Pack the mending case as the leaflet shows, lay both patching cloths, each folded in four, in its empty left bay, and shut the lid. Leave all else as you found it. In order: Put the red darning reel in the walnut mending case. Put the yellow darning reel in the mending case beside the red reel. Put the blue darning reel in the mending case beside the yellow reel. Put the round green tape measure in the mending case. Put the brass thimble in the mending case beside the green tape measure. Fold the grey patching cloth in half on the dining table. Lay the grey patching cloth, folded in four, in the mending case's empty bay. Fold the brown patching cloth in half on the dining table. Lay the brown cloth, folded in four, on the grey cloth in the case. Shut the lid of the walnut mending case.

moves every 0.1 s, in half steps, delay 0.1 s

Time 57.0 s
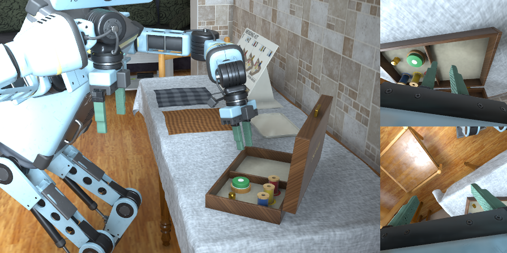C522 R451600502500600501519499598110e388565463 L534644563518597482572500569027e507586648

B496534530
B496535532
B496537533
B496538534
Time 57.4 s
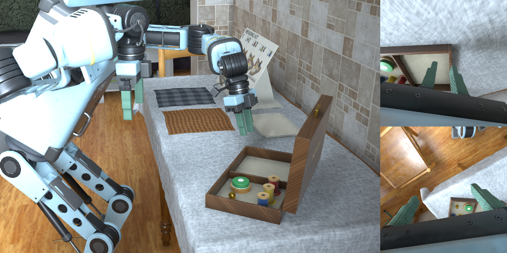C522 R461600522500600501510499599110e402565477 L539644590520597483565500576027e504586673

B495538534
B495538534
B495539535
B495540535
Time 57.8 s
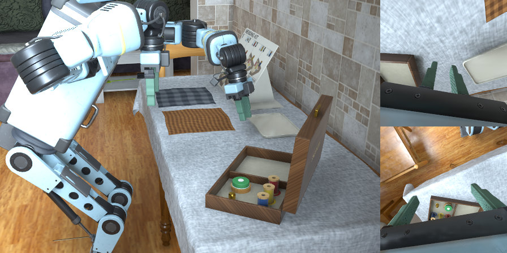C522 R471600547500600501500499600110e416565496 L541644622521597485557500582027e498586701

B495539535
B495539535
B495539535
B496539535
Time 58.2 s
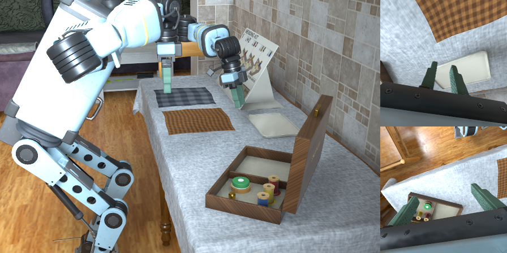C522 R478600573500600501489499599110e429565516 L539644656523597488548500588027e488586729

B496538534
B495537533
B495536532
B496535532
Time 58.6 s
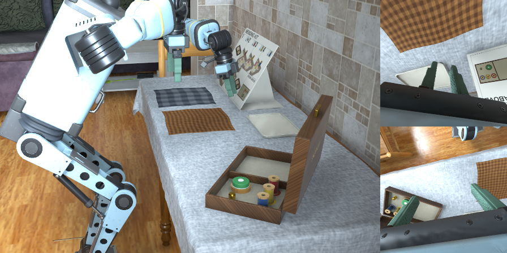C522 R482600599500600501479499598110e440565537 L535644688524597490538500592027e476586755

B496534530
B496533529
B497531528
B497529527
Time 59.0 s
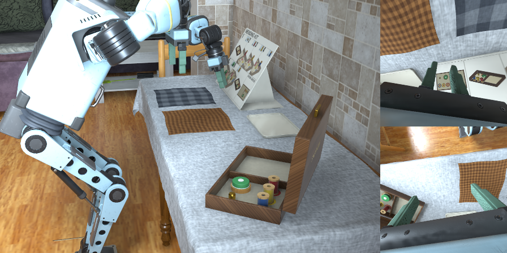C522 R484600622500600500470499595110e447565557 L528644715525597492530500596027e463586777

B497527524
B497525522
B497523521
B498522519
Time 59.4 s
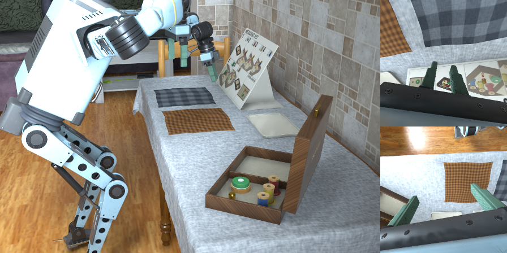C522 R483600641500600500462499593110e452565573 L520644737525597494522500597027e451586794

B498519517
B498517515
B499514513
B499512510
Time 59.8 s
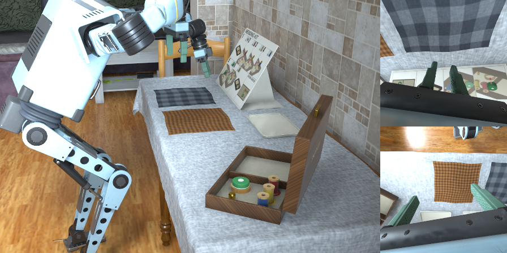C522 R482600654500600500457499590110e454565585 L513644753525597496517500599027e441586805

B499509508
B499506506
B500504504
hold
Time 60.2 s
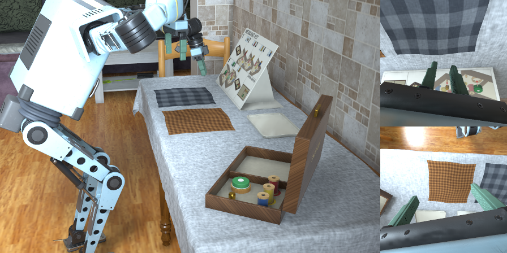C522 R481600661500600500455499589110e455565591 L510644760526597496514500599027e437586811

hold
hold
hold
hold
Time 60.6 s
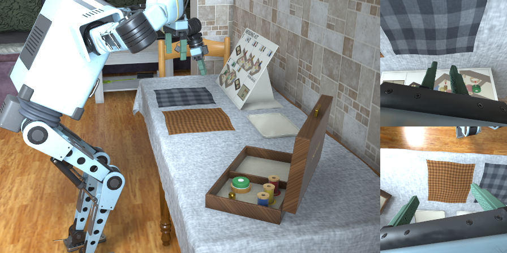C522 R481600661500600501455499589110e456565591 L510644760526597497514500599027e436586811

hold
hold
R502502501
R504504501502498501500
R504508501506498502500e501516498
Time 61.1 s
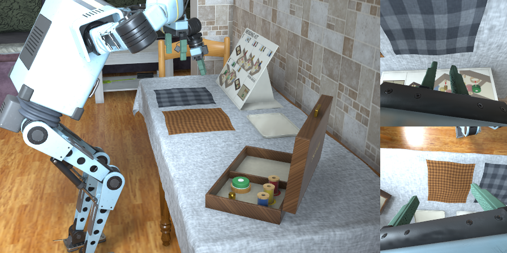C522 R482600662500600501455499589110e456565591 L510644760526597497514500599027e436586811

R505512504508498502500
R509514505508496502500
R510518507509494505500e505526497
R511520512511492505500
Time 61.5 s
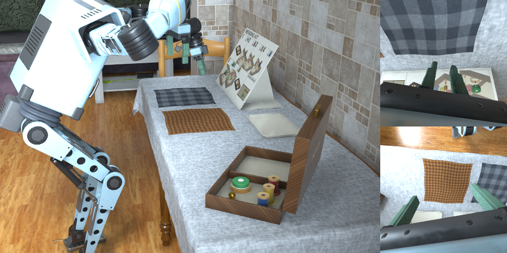C522 R483603662497600506452493588110e457571591 L510644760526597497514500599027e436586811

R513522514512492503500e510534501
R513526519512490503500e515540505
R514526525513488504500e522540509
R514530531513484504500e526546512
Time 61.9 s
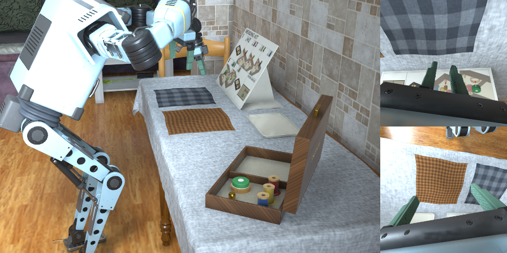C522 R486608666493599515447484583110e459578591 L510644760526597497514500599027e436586811

R515532536513482504500e528546517
R515532542513480504500e533542524
R513530548512478501500e534540527
R509528555510476501500e538534532
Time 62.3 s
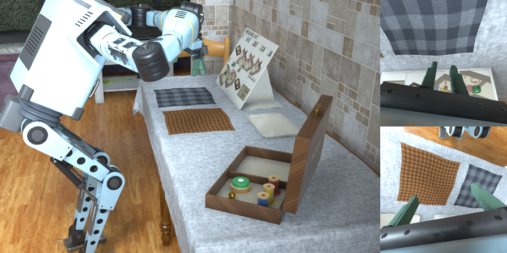C522 R489615675487596524436474572110e465588595 L510644760525597497514500599027e436586811

R508530559510472501500e543530540
R507528562509470498500e543528544
R504526564506470495500e544520548
R502524565504470495500e544508548
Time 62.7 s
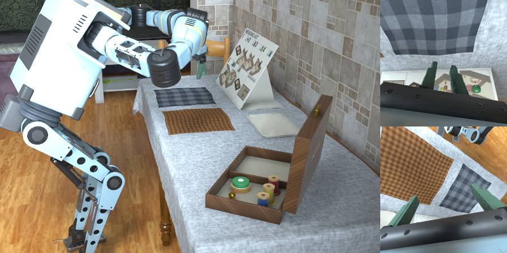C522 R491621688482595527422470555110e474595604 L510644760526597497514500599027e436586811

R500522565502468494500e545504553
R498520562500468492500e542500554
R496520562498468491500e541492558
R496518555497468491500e537484552
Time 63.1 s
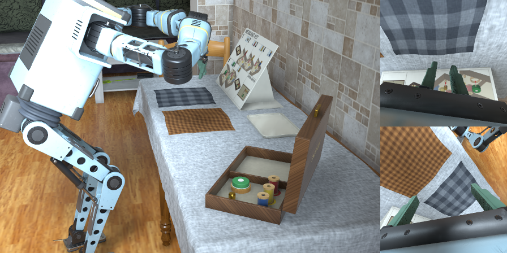C522 R490626702481596523410474534110e484596615 L510644761526597497514500599027e436586811

R498516549495470488500e533478551
R497516545493472488500e530476553
R499514539493474488500e525476549
R501512534493474488500e521474548
